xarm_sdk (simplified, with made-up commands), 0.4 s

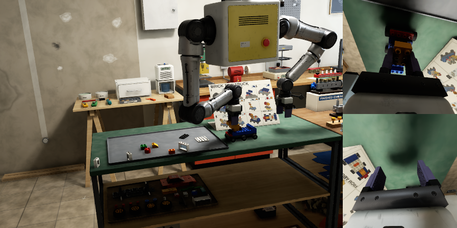R 140 -400 922, 0 0 -100, -98 19 0, 77. L 162 -61 924, 0 0 -100, 98 -19 0, 31. Camera -1247 892 1436, 89 -37 -26, -40 -92 -6
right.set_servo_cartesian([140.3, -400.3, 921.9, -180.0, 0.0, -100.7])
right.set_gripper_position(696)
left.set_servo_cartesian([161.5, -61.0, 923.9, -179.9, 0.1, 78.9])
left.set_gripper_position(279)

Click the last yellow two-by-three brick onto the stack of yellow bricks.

right.set_servo_cartesian([140.2, -400.2, 922.3, -180.0, 0.0, -100.7])
left.set_servo_cartesian([162.3, -61.6, 923.9, -179.9, 0.0, 78.9])
left.set_gripper_position(1)
